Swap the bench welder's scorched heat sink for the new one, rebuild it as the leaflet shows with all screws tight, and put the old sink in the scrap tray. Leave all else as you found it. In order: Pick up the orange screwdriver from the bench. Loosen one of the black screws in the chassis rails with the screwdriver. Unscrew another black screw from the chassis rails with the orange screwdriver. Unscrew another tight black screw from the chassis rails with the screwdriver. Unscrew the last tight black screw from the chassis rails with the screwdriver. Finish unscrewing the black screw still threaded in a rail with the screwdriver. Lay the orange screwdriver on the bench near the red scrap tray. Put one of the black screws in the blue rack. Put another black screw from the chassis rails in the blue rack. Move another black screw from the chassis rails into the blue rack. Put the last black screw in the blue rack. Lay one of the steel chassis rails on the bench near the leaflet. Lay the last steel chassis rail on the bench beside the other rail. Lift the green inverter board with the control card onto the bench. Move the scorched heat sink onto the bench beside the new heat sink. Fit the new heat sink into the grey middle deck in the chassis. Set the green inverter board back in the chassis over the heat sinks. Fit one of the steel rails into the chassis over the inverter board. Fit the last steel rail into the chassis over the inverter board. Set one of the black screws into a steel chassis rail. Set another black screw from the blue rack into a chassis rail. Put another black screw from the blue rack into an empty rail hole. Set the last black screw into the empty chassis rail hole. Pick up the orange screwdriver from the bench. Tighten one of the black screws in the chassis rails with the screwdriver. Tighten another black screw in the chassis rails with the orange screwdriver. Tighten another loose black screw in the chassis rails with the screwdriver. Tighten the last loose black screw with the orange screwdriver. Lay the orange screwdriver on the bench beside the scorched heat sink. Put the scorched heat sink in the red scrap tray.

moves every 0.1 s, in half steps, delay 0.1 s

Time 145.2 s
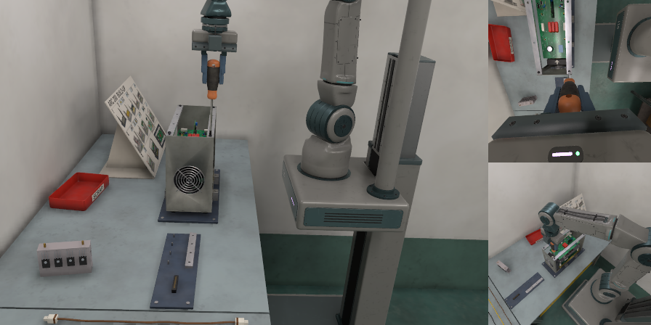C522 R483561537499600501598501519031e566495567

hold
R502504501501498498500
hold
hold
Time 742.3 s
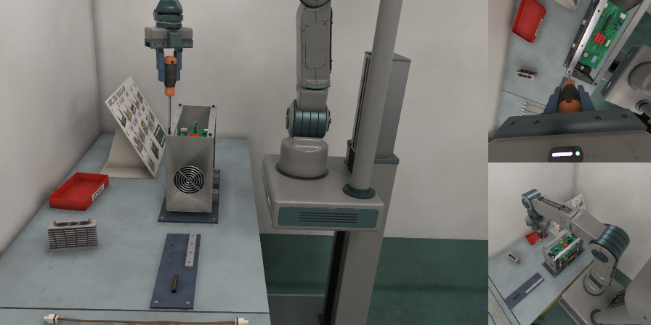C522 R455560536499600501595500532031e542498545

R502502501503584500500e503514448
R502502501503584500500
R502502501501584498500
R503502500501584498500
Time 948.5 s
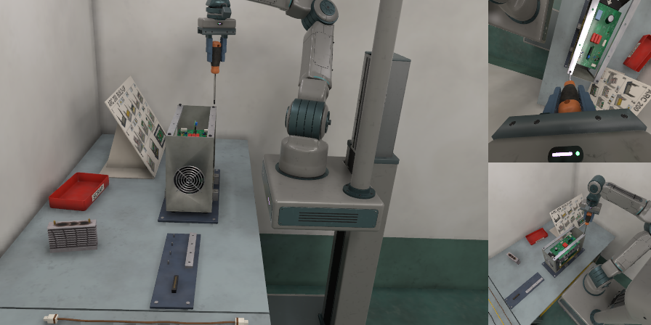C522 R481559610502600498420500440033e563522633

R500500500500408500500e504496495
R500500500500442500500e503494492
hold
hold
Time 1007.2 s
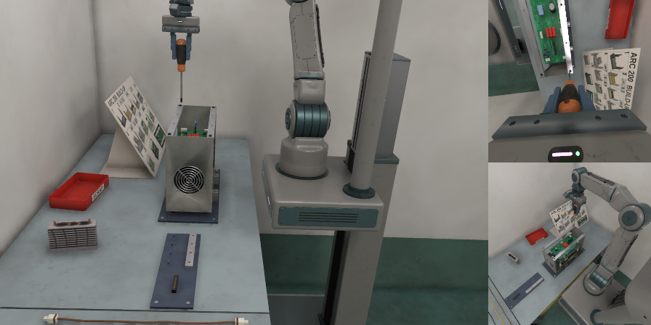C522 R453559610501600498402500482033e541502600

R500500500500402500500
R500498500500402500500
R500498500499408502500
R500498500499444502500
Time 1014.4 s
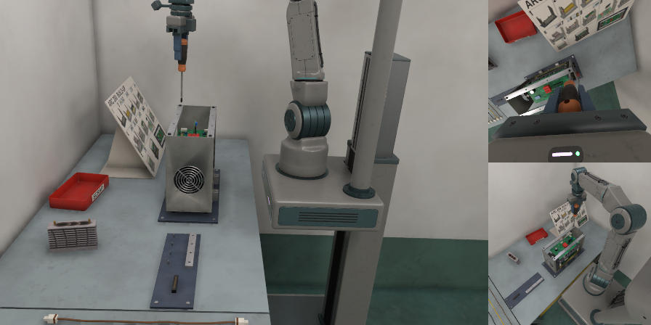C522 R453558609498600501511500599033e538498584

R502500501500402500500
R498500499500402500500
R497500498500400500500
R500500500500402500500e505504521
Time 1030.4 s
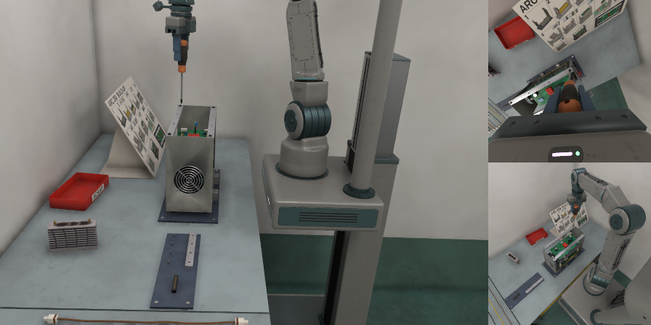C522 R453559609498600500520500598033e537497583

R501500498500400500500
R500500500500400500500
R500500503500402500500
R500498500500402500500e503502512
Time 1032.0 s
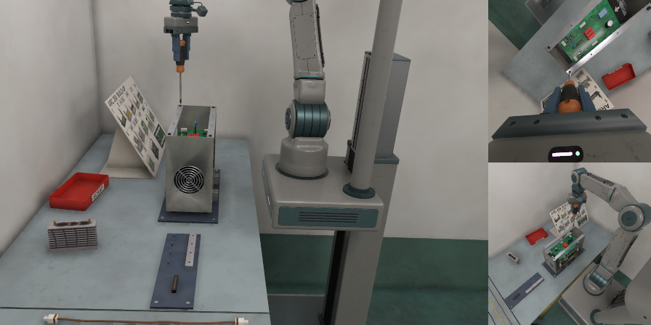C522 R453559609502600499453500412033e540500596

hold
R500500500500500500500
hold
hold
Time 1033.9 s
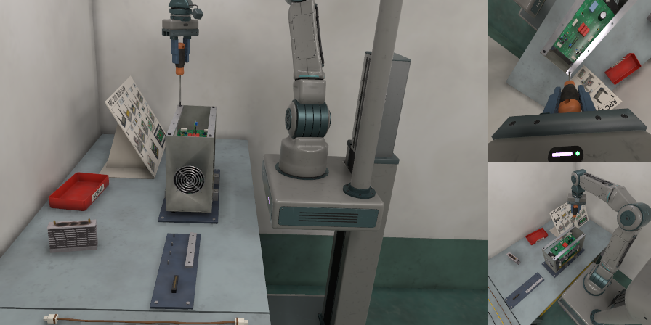C522 R453561609502600497424500435033e539500594

R498504499502586501500
R497504500502588501500
R497504500500588500500
R499504502500588500500
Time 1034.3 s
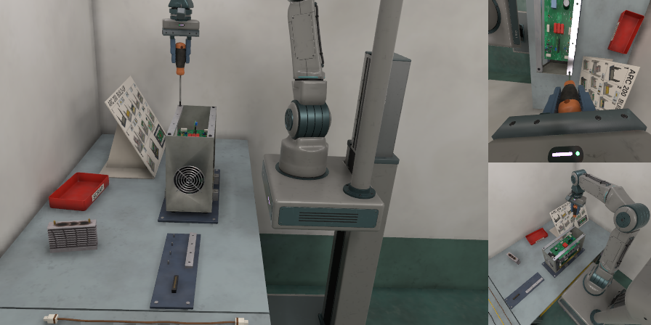C522 R453561609500600497400500492033e538498588

R500504500501588498500
R500504500501582498500
R502504501501554498500
R502504501
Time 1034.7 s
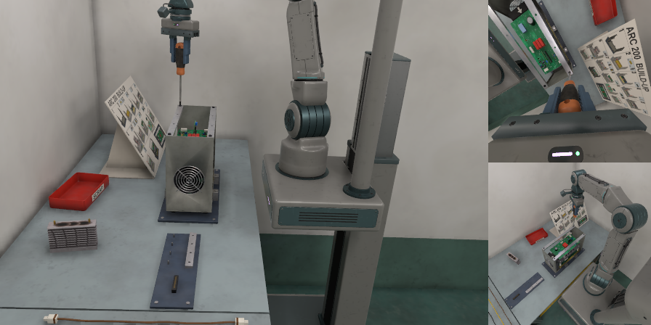C522 R453561609498600498410500544033e537498586

hold
hold
R500504503500534500500
R500504503500566500500
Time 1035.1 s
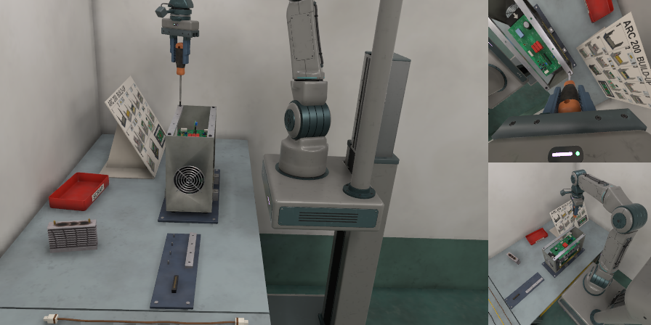C522 R453561609498600498419500559033e537498585

R499504502501578498500
R500504500501580498500e496502502
R499504502501580498500
R500502503498576499500
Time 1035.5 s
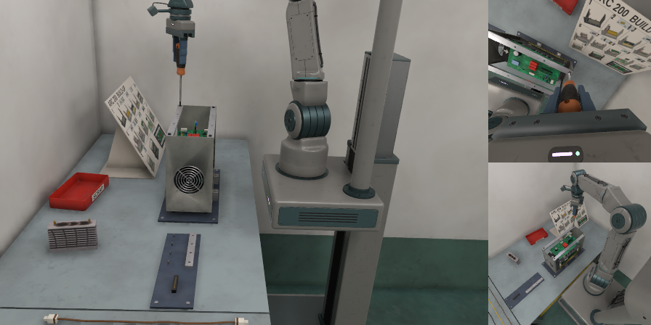C522 R452561609497600499458500591033e537498585

R500502503498550499500
R500502500
hold
hold
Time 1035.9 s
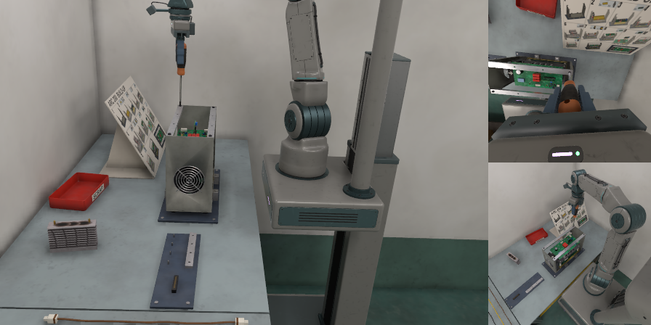C522 R452561609497600499477500597033e536498584

R500502500500516500500
R500502500500528500500
R500502500500522500500
hold
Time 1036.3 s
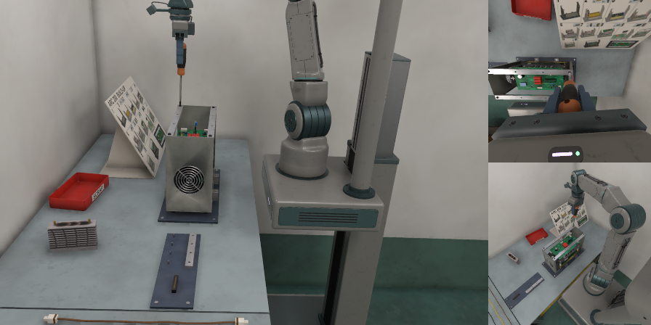C522 R452561609497600500489500599033e536498584

hold
R500502500500518500500
R500502500500528500500
R500502500500522500500
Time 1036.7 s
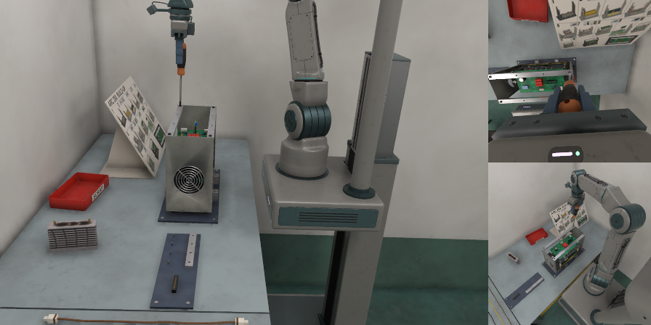C522 R452561609497600500498500600033e536498584

hold
hold
R500502500500516500500
R500502500500528500500
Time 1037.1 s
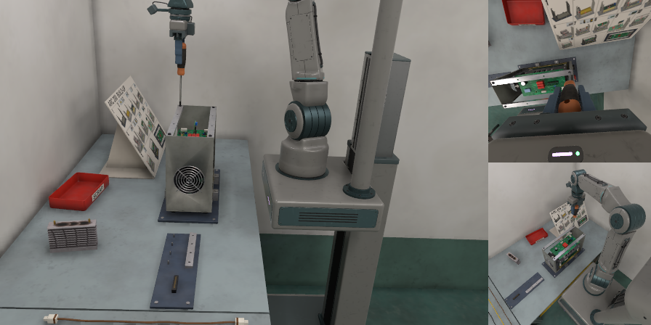C522 R452561609497600500508500600033e536498583

R500502500500522500500
hold
hold
R500504500498516499500
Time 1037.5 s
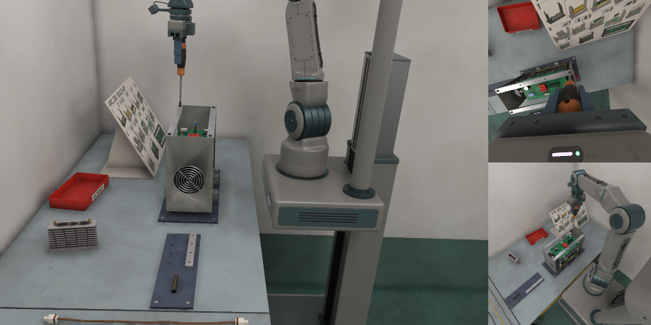C522 R452561609497600501514500599033e536498583

R500504500498528499500
R500504500500522500500
hold
hold
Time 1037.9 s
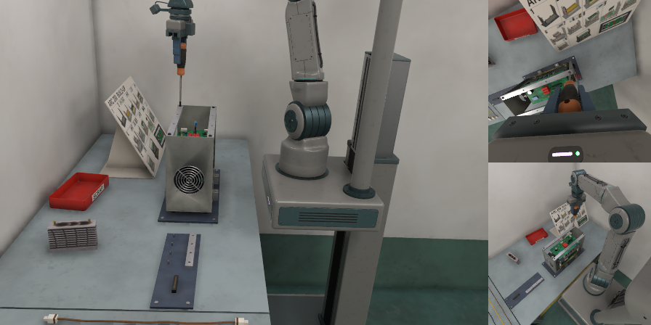C522 R452561609497600501525500597033e536498583

hold
R500504500498518499500
R500504500498528499500
R500504500500522500500
hold
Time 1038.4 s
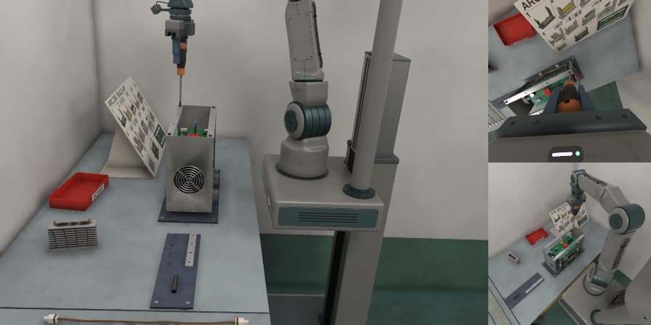C522 R452561609498600501536500593033e536498583

hold
hold
R502504501498518499500
R502504501498528499500
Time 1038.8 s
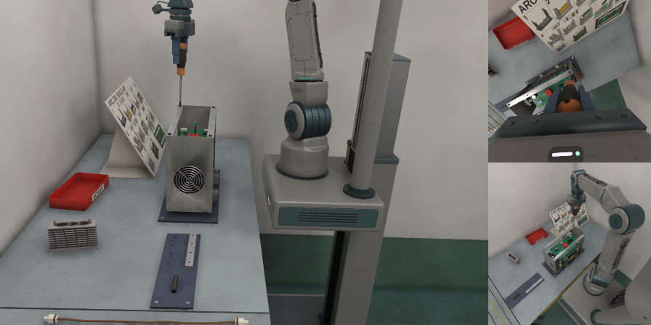C522 R452561609497600501538500592033e536498583

R502504501500522500500
R501504498
hold
hold
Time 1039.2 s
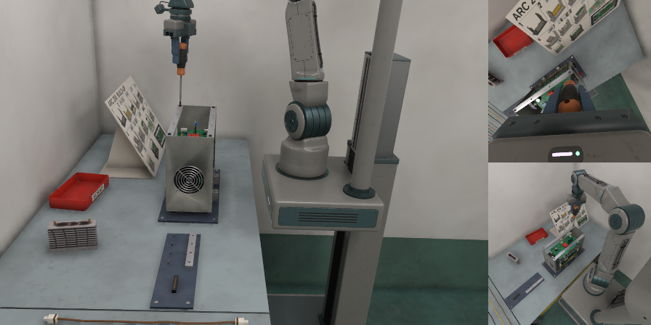C522 R452561609497600502548500588033e536498582

R500504500498518499500
R500504500498528499500
R500504500498522499500
hold
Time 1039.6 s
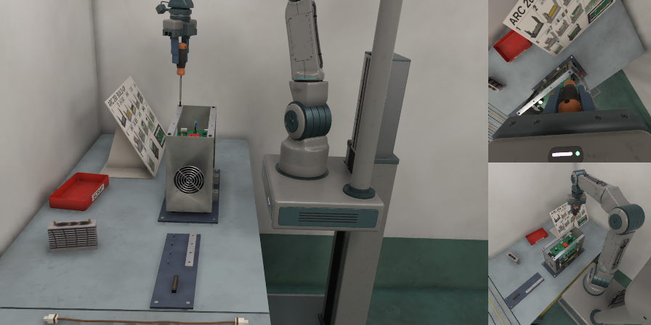C522 R452561609498600502556500583033e536498582

hold
R500502500500502500500
R500500500500498500500
R500500500500498500500
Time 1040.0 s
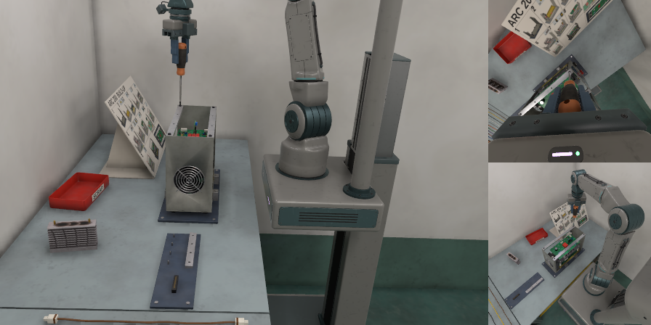C522 R452561609498600501556500583033e536498582

hold
hold
R500494500
R502486501
R502480501
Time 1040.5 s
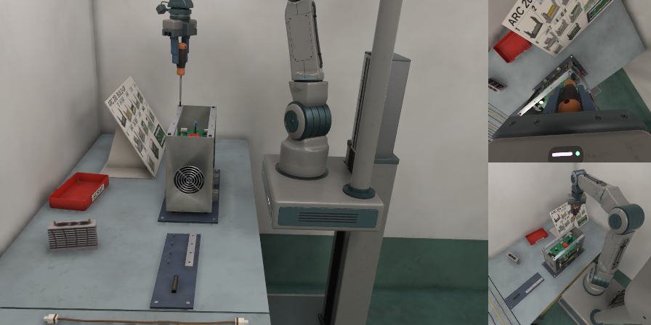C522 R452561609498600501556500583033e536498582

R500482500
R498484499
R500484500
R500484500
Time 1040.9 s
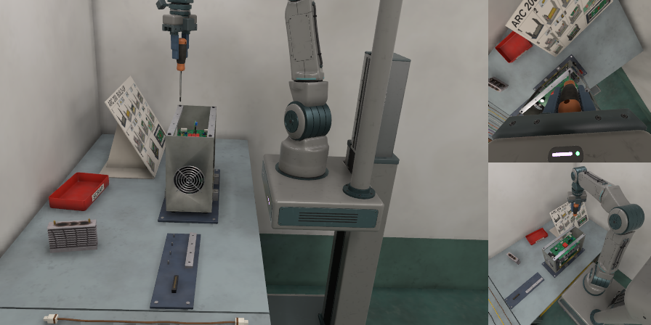C522 R452556609498600501556500583033e536498582

R496484495500498500500
R488490472500490500500
R482498447500482503500
R477500433502478504500
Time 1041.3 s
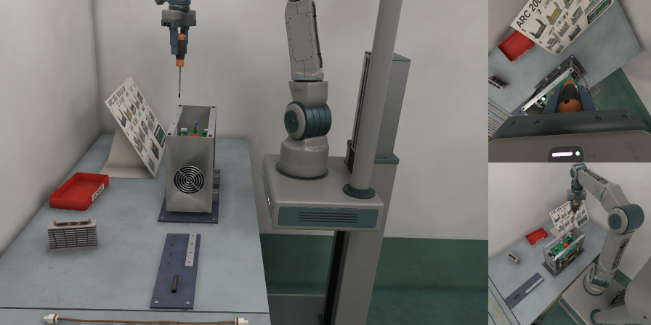C522 R451554605498600501551500586033e536497581

R476498431502478504500
R475498432500478503500
R477498433500478503500e494500501
R478500435502478504500
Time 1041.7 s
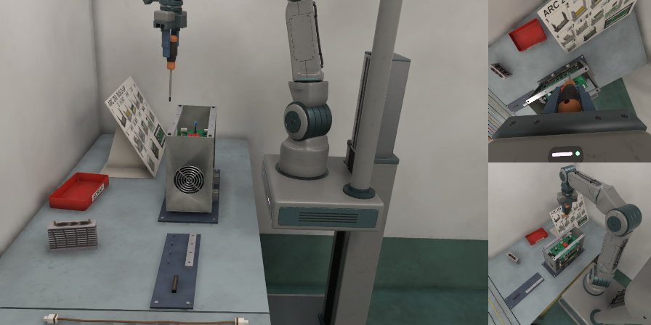C522 R446554590495600502536500593033e534497579

R481502434501478506500
R479500430499478504500
R478502432502478504500
R471516434501482508500
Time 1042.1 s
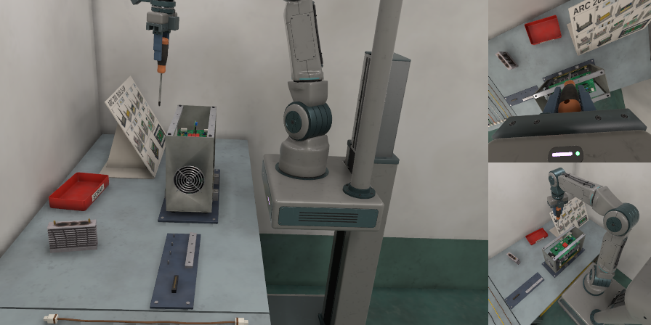C522 R441554576491600502520500598033e532498578

R464530434499488514500
R461538434500490517500
R463542436500488517500
R462540433500488517500
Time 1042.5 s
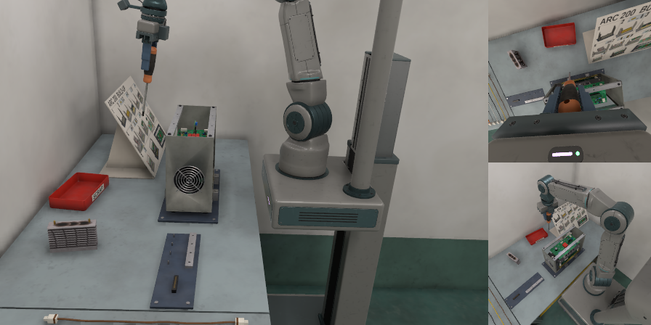C522 R433561561481598501510501599033e529498578

R459536430501490518500e471510506
R458536432501490518500
R457538434500490517500
R457538434500490517500
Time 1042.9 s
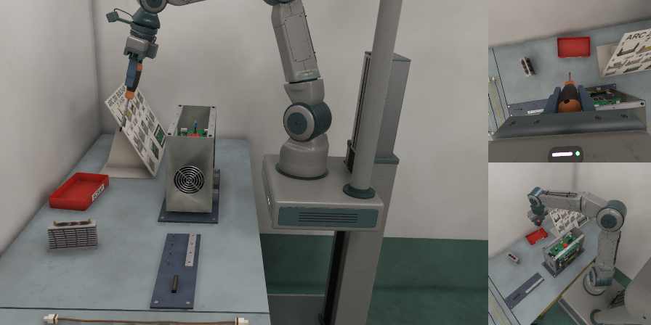C522 R425570547469595500502500600033e521501579

R458540435501490516500
R462550447501494516500
R465562457499498514500
R466566462499500514500
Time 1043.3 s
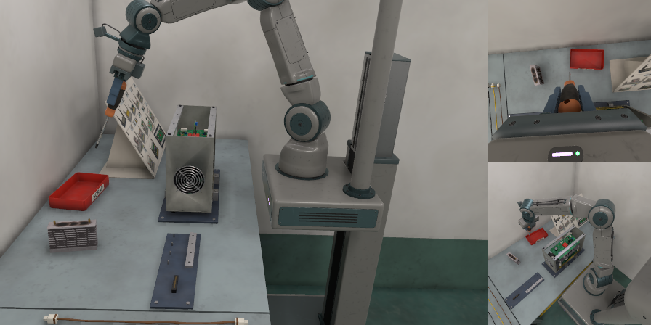C522 R416580534458591499496500600033e512504576

R466566462499500514500
R468568459499500514500
R465566460499500514500
R464566461499500514500e451528472
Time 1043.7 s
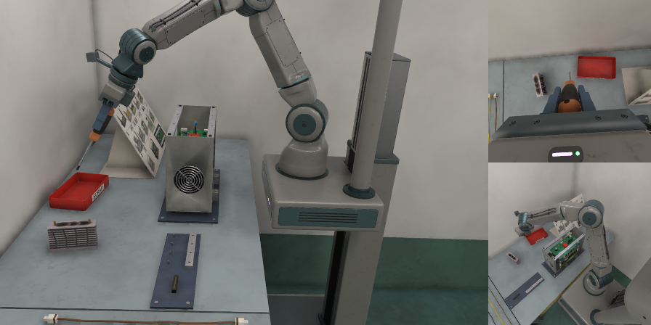C522 R407596524448586498496500600033e502509571

R466566462499500512500
R466566462499500512500
R468562462499500514500
R478550476
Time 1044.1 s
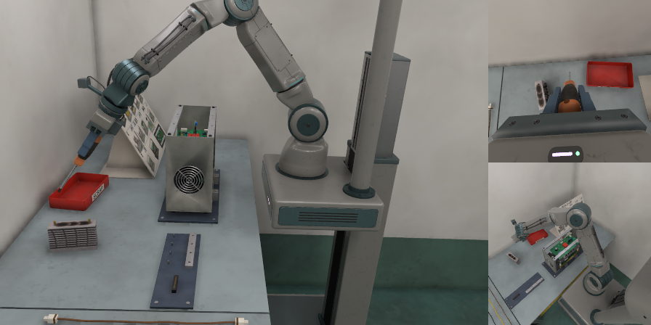C522 R401609516442581497495500600033e492516562

R485538494
R487532501
R489534495
R492534494
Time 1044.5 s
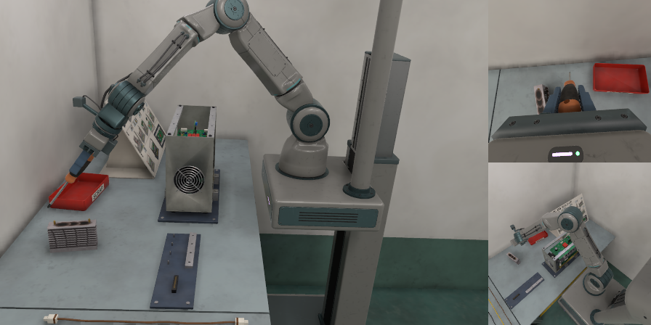C522 R398618513440580497495500600033e488520558

R494534495
R492534497
R492532497
R496518499
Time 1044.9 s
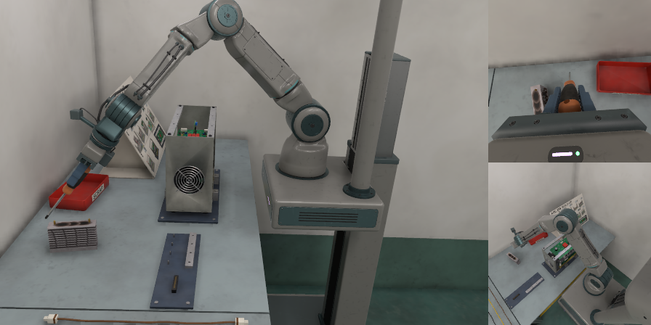C522 R396627512440580497495500600033e484524555

hold
hold
R500500500
hold
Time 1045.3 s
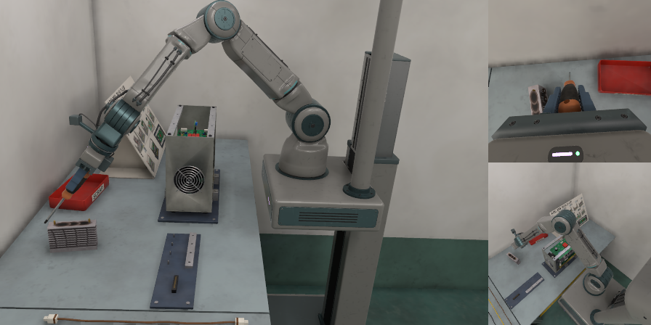C522 R395627512440580497495500600033e484524555

hold
hold
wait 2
R500504500500504500509
R500510500500508500500
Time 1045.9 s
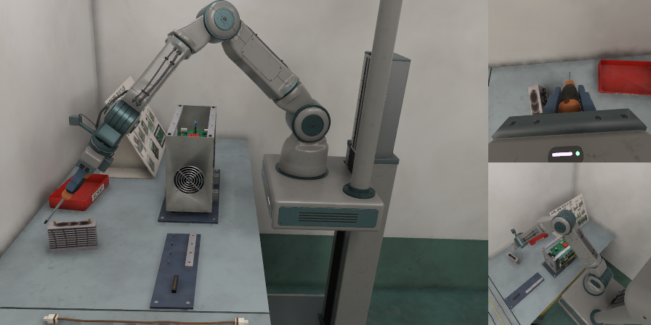C522 R395628512440580498497500600033e484525555

R502514501500510500500
R504510501500510500500
R504506501
R504504501
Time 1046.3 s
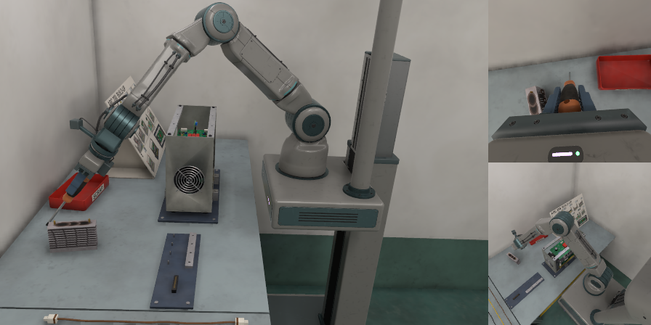C522 R396630512440580502503500600034e483526552

R512506501
R520512500e504498498
R524514498
R523516499
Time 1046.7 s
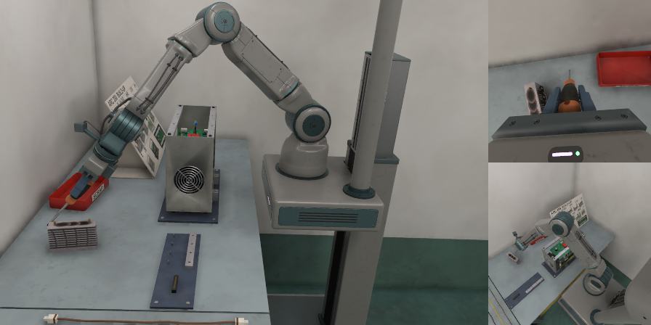C522 R399632512439580502503500600034e484525551

R522516501
R522516501
R520516500
R518518499
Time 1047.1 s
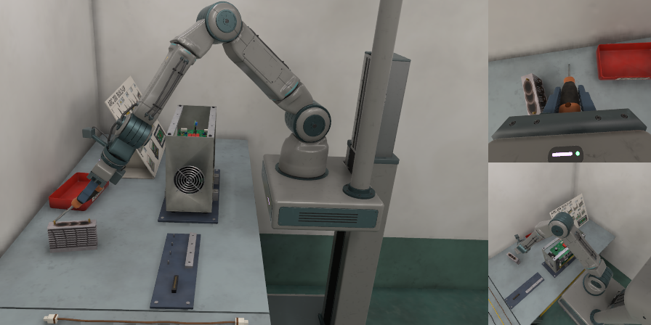C522 R404636512439580502503500600033e485525549

R518518499
R519518501
R519518501500500500497
R517520500500500500496
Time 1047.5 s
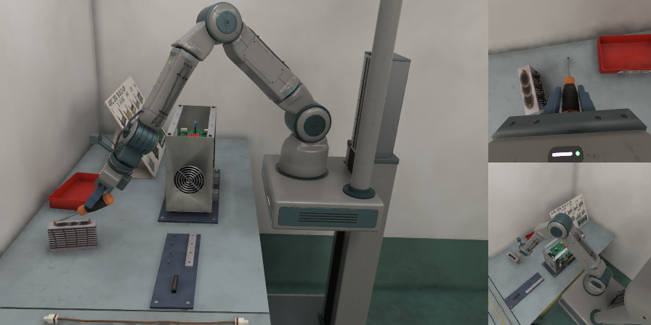C522 R408640512440580502503500600029e485525548

R516522499
R516522499500500500497
R516522499
R516522499500500500497
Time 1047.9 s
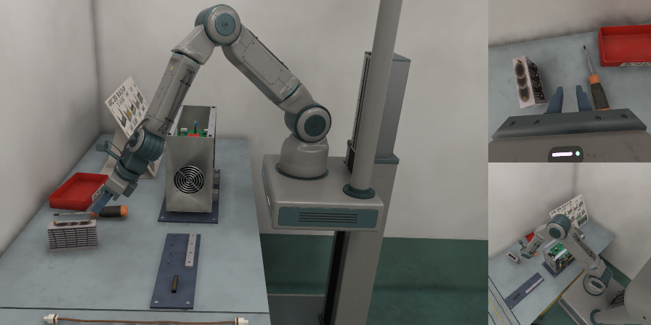C522 R411645512439580502503500600025e484527547

R514522501
R513522499500500500497
R512524501
R510522500500500500497
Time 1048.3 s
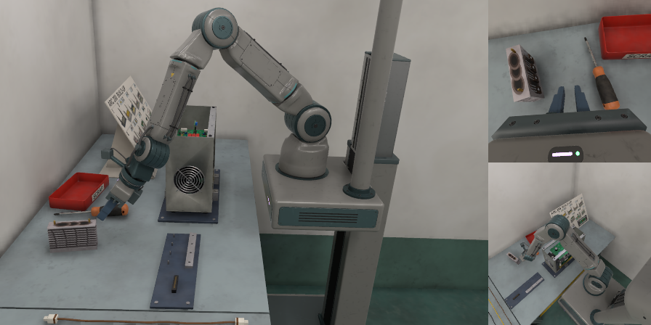C522 R414650511439580502503500600019e482529546

R507514500
R503504500500500500497
hold
R500500500500500500497
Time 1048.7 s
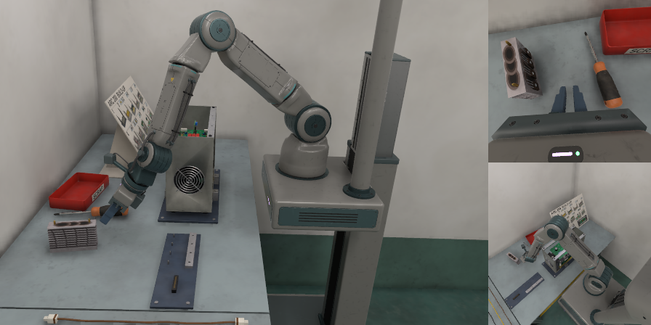C522 R415651511439580502503500600013e481530546

hold
R500500500500500500497
hold
R500498500500500500497
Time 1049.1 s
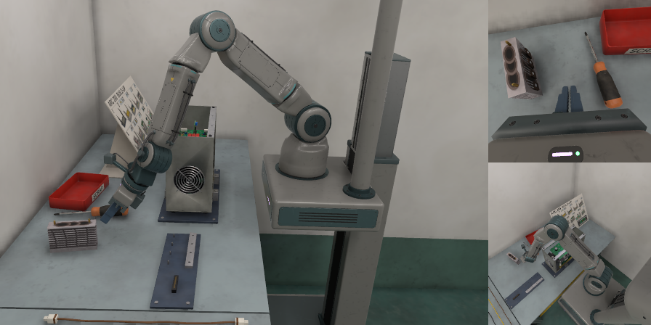C522 R415652511439580502503500600004e481530546

hold
hold
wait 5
R499490509501496488514
R498478516501492476528
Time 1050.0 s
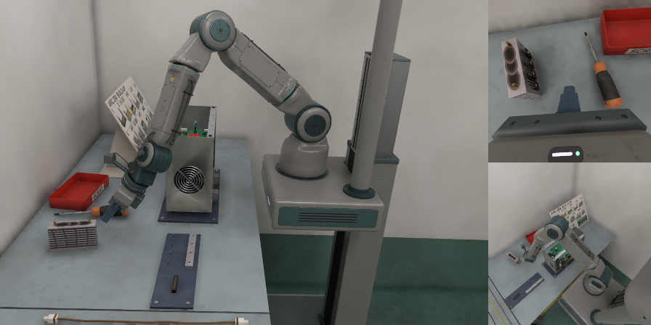C522 R415651512442582502502499600012e482529546

R497468518500492473500
R500470517500490473511
R499478524500490473500
R500484534502490474511
